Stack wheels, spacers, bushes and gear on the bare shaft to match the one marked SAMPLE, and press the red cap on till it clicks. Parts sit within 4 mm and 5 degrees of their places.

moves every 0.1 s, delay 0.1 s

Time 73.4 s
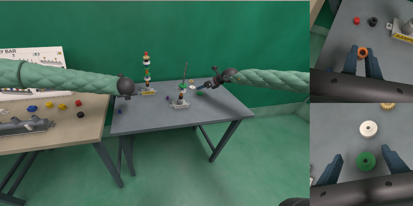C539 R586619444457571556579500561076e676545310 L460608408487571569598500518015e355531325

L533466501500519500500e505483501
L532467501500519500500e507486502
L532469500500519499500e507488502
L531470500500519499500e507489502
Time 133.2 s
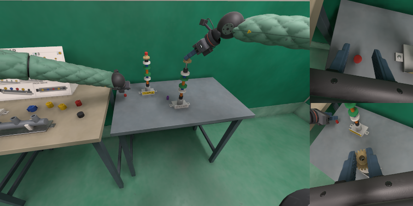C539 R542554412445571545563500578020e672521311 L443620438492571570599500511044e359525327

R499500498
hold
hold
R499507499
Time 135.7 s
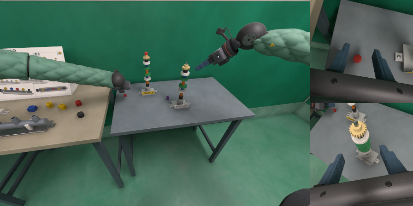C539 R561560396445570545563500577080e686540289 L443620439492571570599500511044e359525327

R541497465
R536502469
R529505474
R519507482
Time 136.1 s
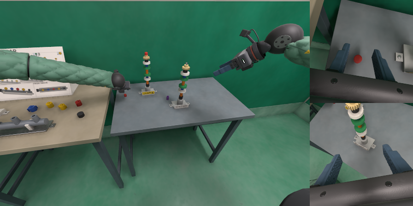C539 R577561383445570545563500577080e691556271 L443620439492571570599500511044e359526328

R511506490
R504503495
Re498502504
hold
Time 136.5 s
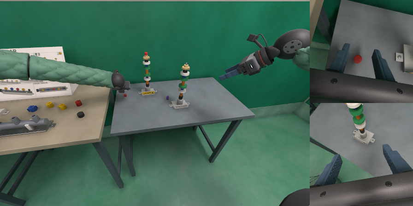C539 R580563381445571545563500578080e692560267 L443620439492571570599500511044e359526328

hold
hold
L500506498
L500515498500500500493
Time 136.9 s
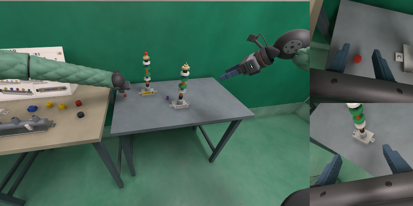C539 R580563381445571545563500578080e692560267 L443621439492571570599500511044e359526328

L499522499e507516509
L499524499e509516510
L500517499
L500511498
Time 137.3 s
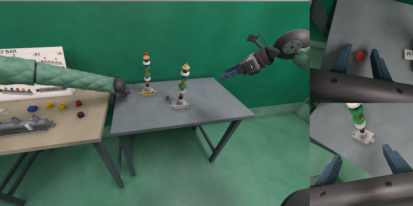C539 R580563381445571545563500578080e692560267 L443631439492571570599500511037e360532330

L500503499
hold
hold
L500498499500500500470
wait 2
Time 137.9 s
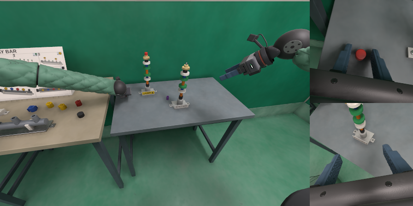C539 R580563381445571545563500578080e692560267 L443632439492571570599500511037e360533330

hold
hold
hold
L499499499
hold
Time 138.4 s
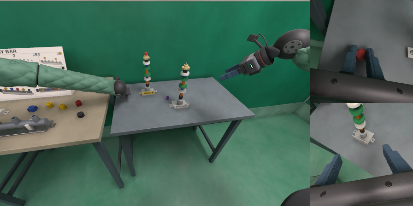C539 R580563381445571545563500578080e692560267 L443632439492571570599500511019e360533330

hold
hold
L503491498
L508481497
L518468494500502500500e511482504
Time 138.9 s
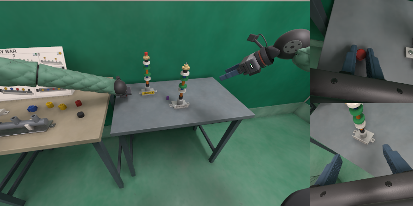C539 R580563381445571545563500578080e692560267 L445629438492571570599500511018e360531330

L527460491500504500500e512476503
L533455490500508500500e512475502
L536456489500513500500e510476500
L538458489500517500500e510475499
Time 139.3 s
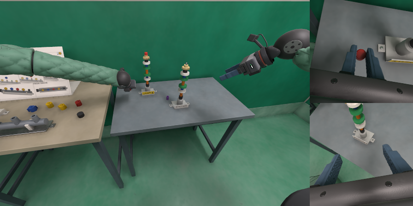C539 R580563381445571545563500578080e692560267 L458611435500571571600501499018e364519329

L539460489500519499500e509476498
L539461489500519499500e510476498
L538462488500519500500e512478499
L538464488500519500500e513479500
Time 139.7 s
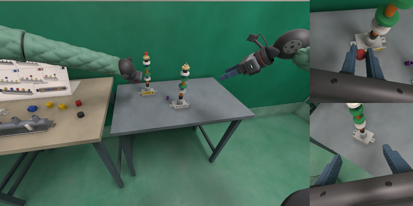C539 R580563381445571545563500578080e692560267 L476595430520571568596501471018e367507327

L538466489500520499500e515480501
L539466488500520499500e516480501
L538468488500519500500e517484503
L539467488500520500500e518488505
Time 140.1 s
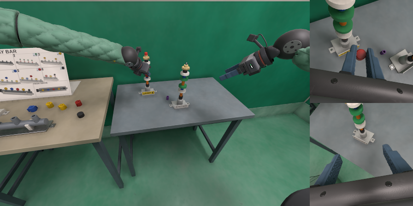C539 R580563381445571545563500578080e692560267 L492581426539571559583500445018e372498326

L539468488500520500500
L542467487500520499500
R499498499 L543468486500519499500
L544470486500519499500
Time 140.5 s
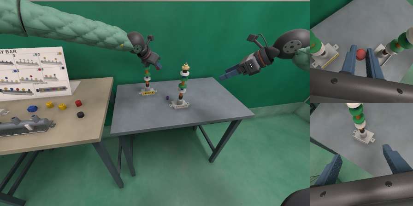C539 R580563381445571545563500578080e692560268 L510568421554571545564500423018e377498329

L547470485500519500500
L548473484500518500500
L549476484500515499500
L545483486500510499500e533508518
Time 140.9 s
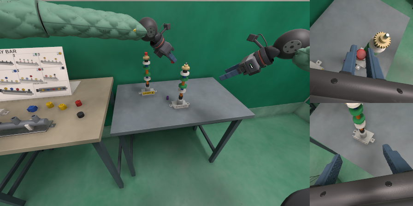C539 R580563381445571545563500578080e692560267 L532557415564571529542500409018e386505337

L536490489e532497512
L526496491e525498509
L515500494e516502507
L505501497e509506506
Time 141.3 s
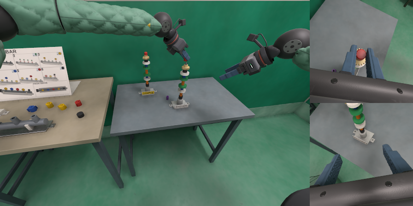C539 R580563381445571545563500578080e691560268 L543555411565571527539500408018e394502340

hold
hold
hold
hold
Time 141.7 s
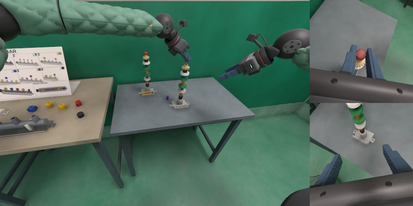C539 R580563381445571545563500578080e692560268 L544555411565571527539499408018e395503340

L499499498
L498500498
L498502499
L499503499
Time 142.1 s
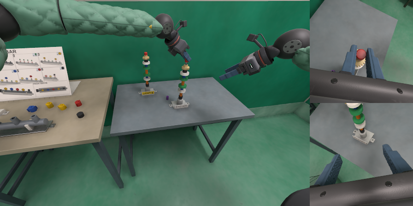C539 R580563381445571545563500578080e691560268 L544556411565571527539500408018e395503340

L499504499
L499503498
L499501498
hold
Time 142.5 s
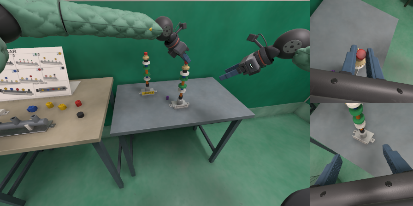C539 R580563381445571545563500578080e691560268 L544558411565571527539500408018e395504340

hold
L499499499
L499500499
L499502499
L500502498
L500502498
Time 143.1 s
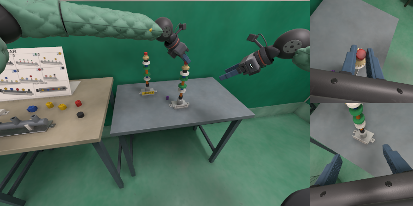C539 R580563381445571545563500578080e691560268 L544559411565571527539500408018e395504340

L499502498
L499504499
L499505499
L499506499
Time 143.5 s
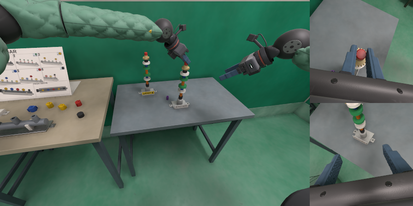C539 R580563381445571545563500578080e692560268 L544559411565570528539500408018e395505341

L500507499
L499499499500500500500
hold
L500499499
hold
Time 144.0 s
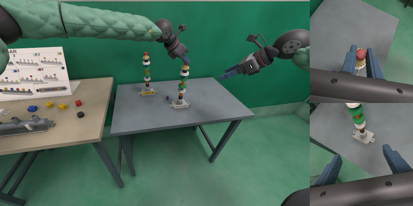C539 R580563381445571545563500578080e692560268 L544559411565570528539500408018e394505341

hold
L499499498500500500500
hold
L499498499
L499496499
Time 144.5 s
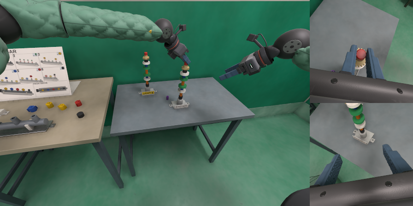C539 R580563381445571545563500578080e691560268 L544559411565570528539500408018e394504341

L500495498
L500495498500500500500
L499496498
hold
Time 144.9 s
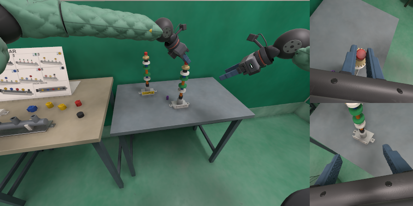C539 R580563381445571545563500578080e691560267 L544559411565571528539500408018e395504340

hold
L499499499
L499500499500500500514
hold
L499498498
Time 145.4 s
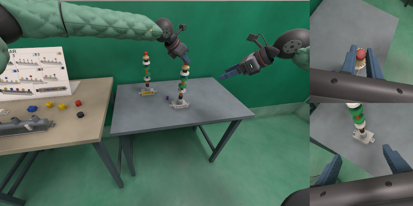C539 R580563381445571545563500578080e691560267 L544559411565571528539500408018e395504340

hold
hold
hold
hold
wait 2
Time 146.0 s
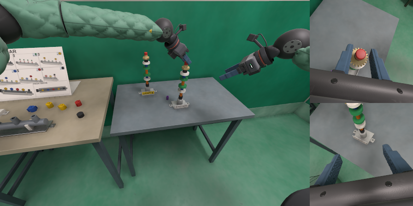C539 R580563381445571545563500578080e691560268 L544559411565571528539500408032e395504341

hold
L492496496
L484493492500500500522
L471487487
L462482482500500500540
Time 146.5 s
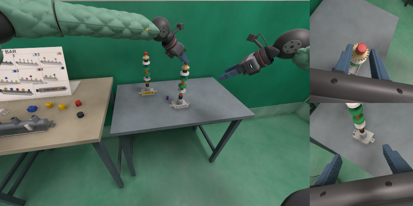C539 R579563381445571545563500578080e691560267 L537557408565571528539500408034e388503337

L455478481500500500540e463497481
L457477481500500500524
L463478483
L470482486
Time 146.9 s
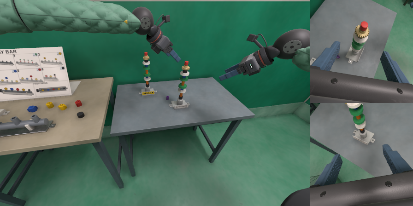C539 R580563381445571545563500578080e692560268 L520548401565570528540500408080e372501328

L480487491
L487491494
L494495496
hold
